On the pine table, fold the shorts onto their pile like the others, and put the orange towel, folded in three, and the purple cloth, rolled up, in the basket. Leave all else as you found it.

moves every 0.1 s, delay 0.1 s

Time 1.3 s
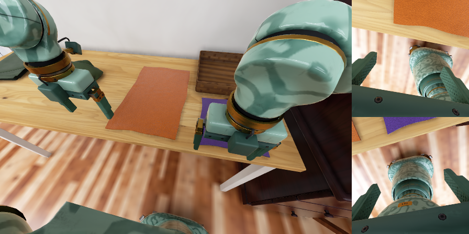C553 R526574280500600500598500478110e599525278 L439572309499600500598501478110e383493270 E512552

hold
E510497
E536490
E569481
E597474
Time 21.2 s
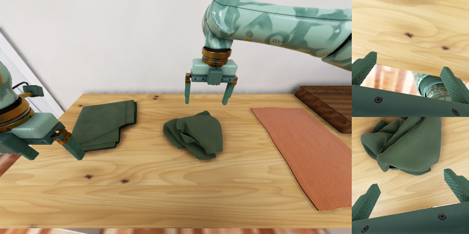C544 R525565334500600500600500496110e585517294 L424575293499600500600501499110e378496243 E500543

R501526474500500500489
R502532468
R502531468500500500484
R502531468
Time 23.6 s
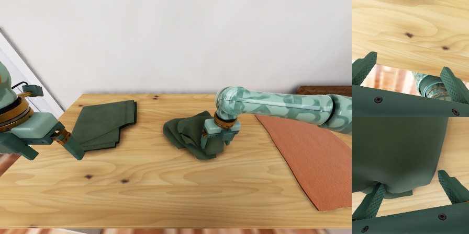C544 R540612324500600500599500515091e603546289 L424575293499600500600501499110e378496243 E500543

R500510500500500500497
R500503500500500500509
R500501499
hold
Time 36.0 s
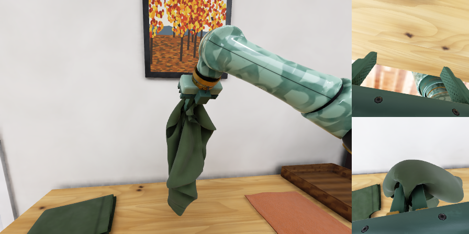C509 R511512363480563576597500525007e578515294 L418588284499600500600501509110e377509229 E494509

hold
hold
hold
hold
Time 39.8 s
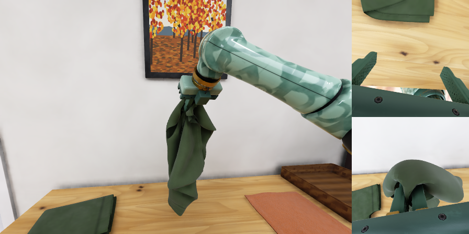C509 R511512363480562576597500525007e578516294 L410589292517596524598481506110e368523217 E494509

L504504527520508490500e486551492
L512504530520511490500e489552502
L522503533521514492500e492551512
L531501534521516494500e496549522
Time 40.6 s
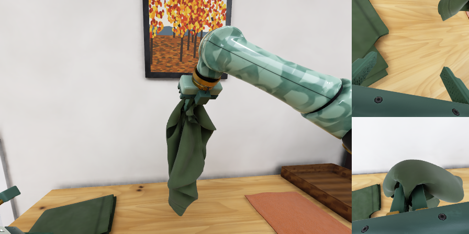C509 R511512363480563576597500525007e578516294 L430590318553564555583473452110e362562226 E494509

L549488519518517503500e510512538
L545488513516515503500e510505533
L538489509514513503500e509501528
L530491506511510503500e508500523
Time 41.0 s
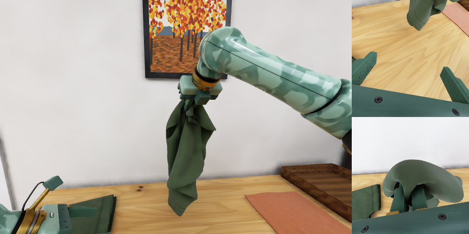C509 R511512363480562576597500525007e578516294 L450586327564553555569491429110e366568242 E494509

L520494503508507502500e506499515
L511496501504504501500
L504497499
hold
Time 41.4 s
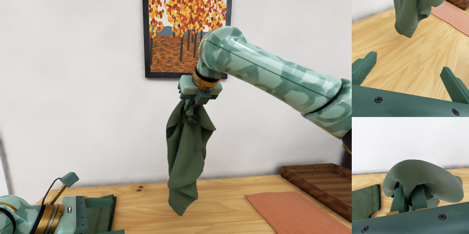C509 R511512363480562576597500525007e578516294 L457584328568550554562500422110e369568249 E494509

hold
hold
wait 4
L500499498
hold
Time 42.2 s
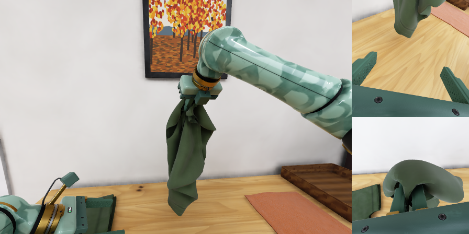C509 R511512363480563576597500525007e578516294 L457584328568550554563500422110e369568249 E494509

L500499499
hold
hold
R494499492500501501500 L495500496497497503496
R489499486500502501500 L489502492494494506492
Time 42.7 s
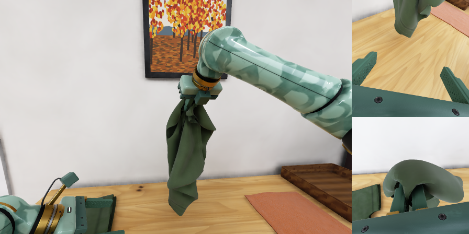C509 R511512363480563576597500525007e578516294 L457584328567550554563499422107e369568249 E494509

R486499482501502500500 L487502489493493507500
R486499482 L487502490492494507496
R487500483500502500500 L487501490492494508500
R487500484500502500500 L487502490492493508496
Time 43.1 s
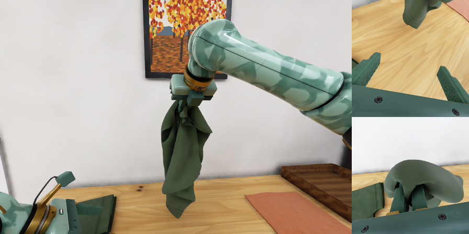C509 R505513356482562576597500523007e576513293 L452585324557563554570498429098e368564248 E494509

R486499483500502500500 L486502490492493507500
R486499483 L487501490492494507496
R487500483501502500500 L487501489492494507500
R487500483 L487501489492493508496
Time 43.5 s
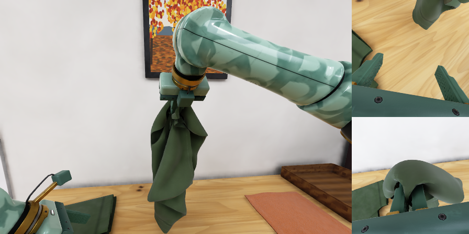C509 R499513349484562577598500520007e573510291 L446585320544574551577498436090e367561247 E494509

R487499482500502500500 L486502489491493508500
R486499483500502500500 L486501490492494507497
R487500483500502500500 L486501490492494507500
R488501484500502500500 L488501490492494507500
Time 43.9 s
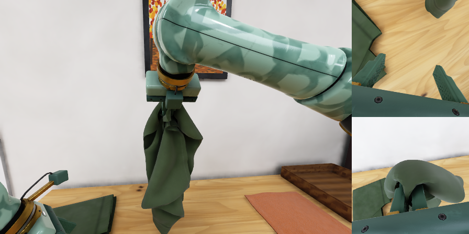C509 R493513343487562577599500517007e569506289 L440586315532583545583499444083e367557248 E494509

R493505490500502500500 L495502493493496506500
R498509497 L502503496494498505500
R502512501500502500500 L505503498494500504500
R503512502 L505503499494500504500
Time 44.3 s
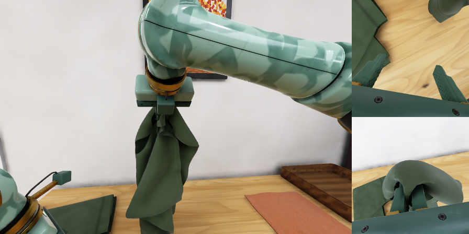C509 R491516340488562577599500515007e566504288 L438587313522590538586500448083e369555251 E494509

R502512501501502500500 L505503498494500504500
R502512500 L505503498494500504500
R502512500500502500500 L505503499494500504500
R503513502 L505503499495500503500
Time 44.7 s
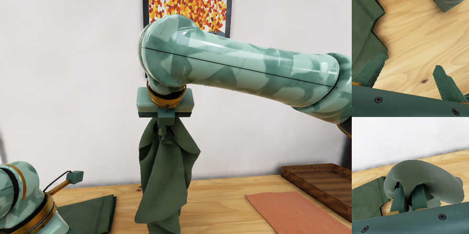C509 R492522340490562578599500512007e567505289 L440589312517594529586500448083e372553257 E494509

R510518506499501500500 L505502499495500503500
R519522511498501500500 L504502500496500502500
R524525514497501500500 L503502501497500502500
R524525514496501500500e521521510 L503502501497500502500
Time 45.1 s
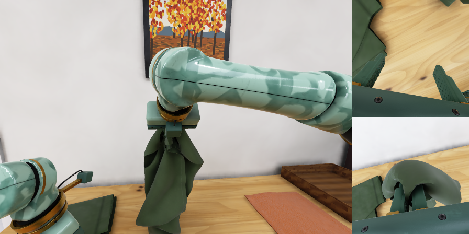C509 R497530344492564576599501510007e571509291 L442590313514596523586500448083e375551262 E494509

R523525513496501500500 L502502501497500502500
R524525513497501500500 L503502501497500502500
R524525513497501499500 L503502501497500502500
R524525514497501499500 L503501501497500502500
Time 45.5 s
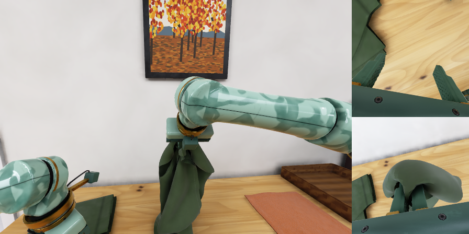C509 R507542350493568573600501509007e580518295 L443591313511598519586500448083e377551265 E494509

R523525514497501500500 L502501500497500502500
R523525513497501500500 L502502501497500502500
R523524513496501499500 L503502501497500502500
R523525513496501499500 L503501501497500502500
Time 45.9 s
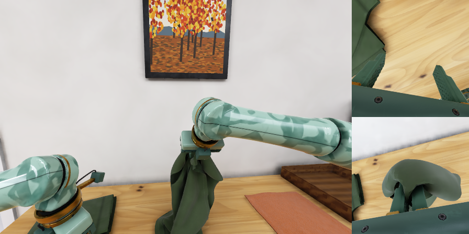C509 R517553356494572569600501508007e588526296 L444592314508599514586500448083e379550268 E494509

R523525514497501500500 L502501501497500502500
R524525514497501500500 L503502500497500502500
R524525514497501500500 L503502500497500502500
R523525513497501500500 L503501501497500502500
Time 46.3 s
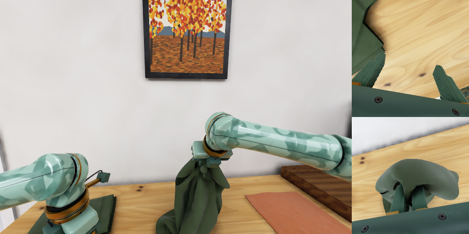C509 R527564362495576565600501507007e594534296 L445593315505599509586500448083e382549271 E494509

R523525513497500500500 L503502501497500502500
R523525514497500499500 L502502501497500502500
R523525514497501499500 L502501501497500502500
R523525513496501500500 L502501501497500502500
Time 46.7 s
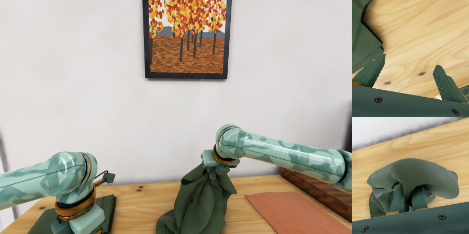C509 R537576368496579561600500507007e599542295 L446594315502600505585500448083e385548274 E494509

R523525513496501500500 L503502501497500502500
R522522513497501500500 L503502501497500501500
R514514508
hold
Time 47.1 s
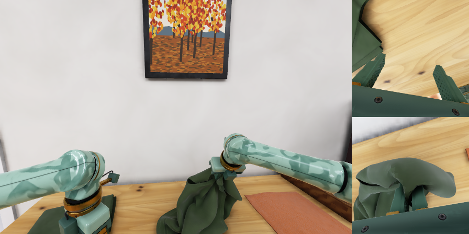C509 R546586373496582557600501506007e602548294 L447595316500600500586500448083e388547276 E494509

hold
hold
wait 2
R500498500
hold
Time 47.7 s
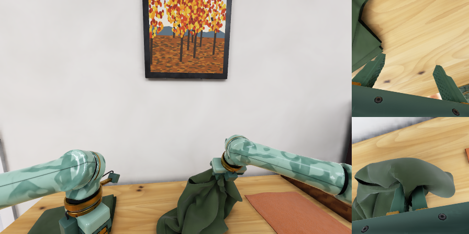C509 R547587374496582557600501506007e603549294 L447595316500600500586500448083e388547276 E494509

hold
hold
E501508
E505532
E510566
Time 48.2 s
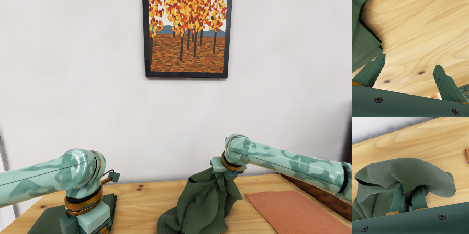C510 R547586374496582557600501505007e603549294 L448595316500600500585500448083e388547276 E494510

E515597
E517614
E517610
E514588
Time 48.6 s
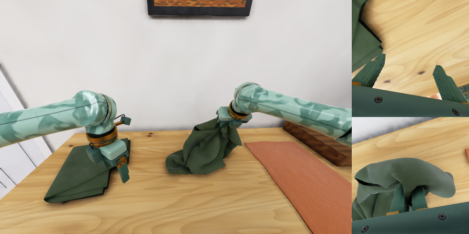C532 R556577371500582557600501499007e607540288 L453586319501600500582500443083e391538283 E498532

hold
hold
hold
hold
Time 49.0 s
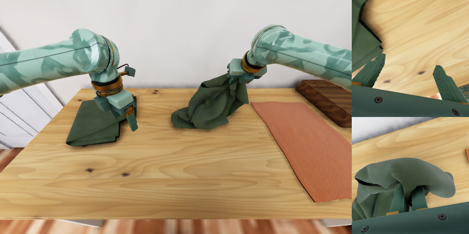C546 R561572370502582557600501496007e609535285 L457581323501600500580500440083e393533289 E500545

hold
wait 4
L503500501500499501500
L517506509500494500500
L532511519500489500500
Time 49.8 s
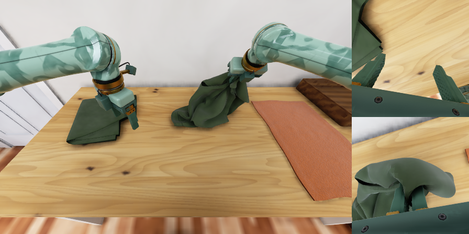C546 R561572370502582557600501495007e609535285 L458581323500600500581500441083e394533290 E500546

L540515524500487500500
L542515525500487500497
L542515524500486499500
L541514525501486499500
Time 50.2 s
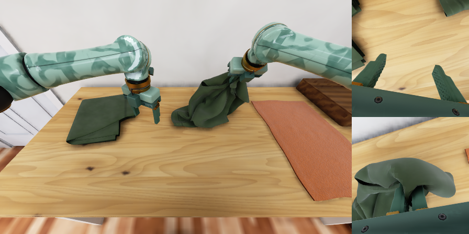C546 R561572370502582557600501495007e609535285 L474587333499600499590500457080e409534298 E500546

L541515525501486499500
L542515525501486499500
L542515525501486500500
L539514523501487500500
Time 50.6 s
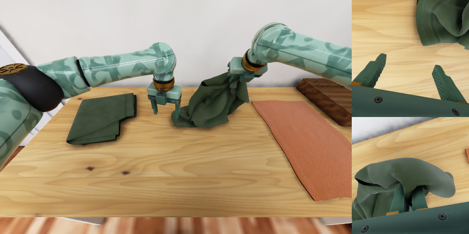C546 R561572370502582557600501495007e609535285 L491594344500600499597500476080e429537304 E500546

L525508514501492499500
hold
R499498499 L500499501
L500499500501500500500
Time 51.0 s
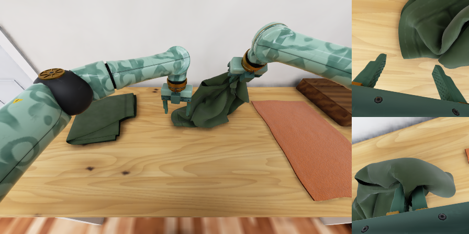C546 R561572370502582557600501495007e609535285 L499597349500600500599500486080e444540304 E500546

hold
L500501500500499500493
L501511501500496500500
L502522502500492500488
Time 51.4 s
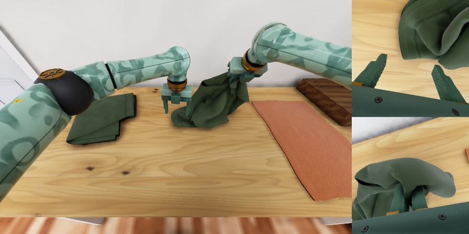C546 R561572370502582557600501495007e609535285 L499598350500600500599500487073e444540304 E500546

L504527503500490500500
L503526503500491499500
L502521502501494500500
L501515500
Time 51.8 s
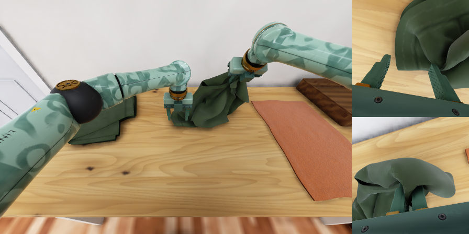C546 R561572370502582557600501495007e609535285 L501609351500600500600500500066e447545304 E500546

L500511500
L499510500
L500511499500500499500
L501511499
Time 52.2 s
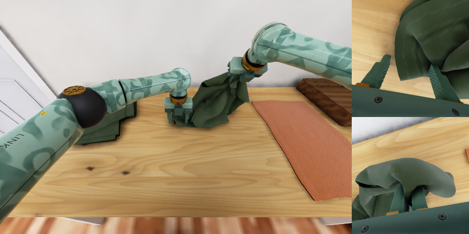C546 R561572370502582557600501495007e609535285 L501614351500600501600500500066e448549303 E500546

L500507500
hold
hold
hold
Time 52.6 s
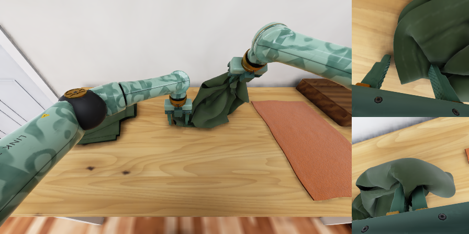C546 R561572370502582557600501495007e609535285 L501616352501600501600499501066e448550304 E500546

hold
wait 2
L499503499500500502487
L499502499500500502474
hold
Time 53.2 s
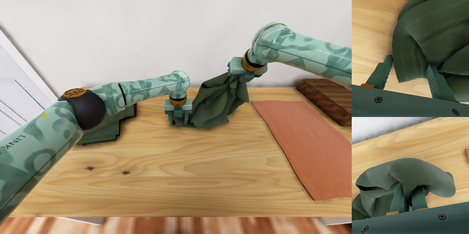C546 R561572370502582557600501495007e609535285 L501616351502600501600498500044e447550303 E500546

L499502500499500502497
hold
L498502500500500501500
hold
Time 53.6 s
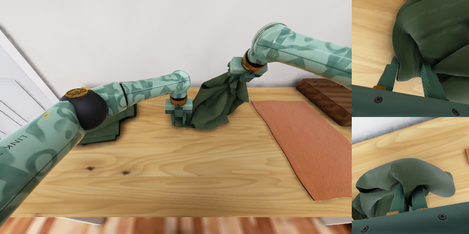C546 R561572370502582557600501495007e609535285 L501616351501600500600499500038e448550303 E500546

L498502500500500501490
L498502499500500501490
L498502499500500501497
hold
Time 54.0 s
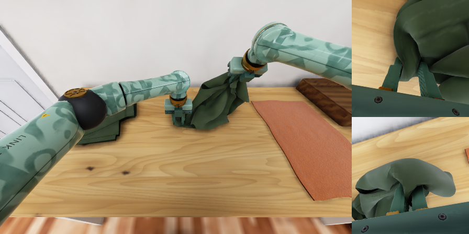C546 R561572370502582557600501495007e609535285 L501616351501600501600499500029e447550303 E500546

hold
hold
L499502500500500501490
L499502499500500501490
L498502499499500501494
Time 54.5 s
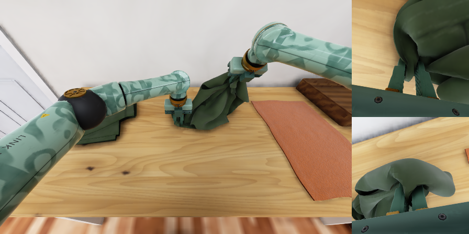C546 R561572370502582557600501495007e609535285 L501616351501600501600499500017e447550303 E500546

hold
hold
hold
L499502500500500501494
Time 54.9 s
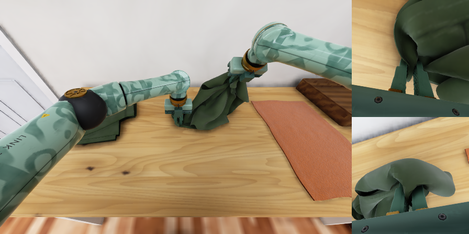C546 R561572370502582557600501495007e609535285 L501615351501600500600499500012e448550303 E500546

L499502500500500501494
hold
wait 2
L498502500500500501490
hold
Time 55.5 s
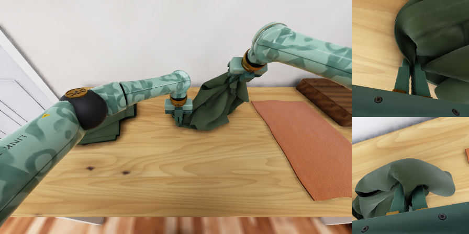C546 R561572370502582557600501495007e609535285 L501615351501600500600499500006e448550303 E500546

hold
hold
hold
R497510498497500500500 L497494499500502501500
R495522496494500500500 L496485498500504501500
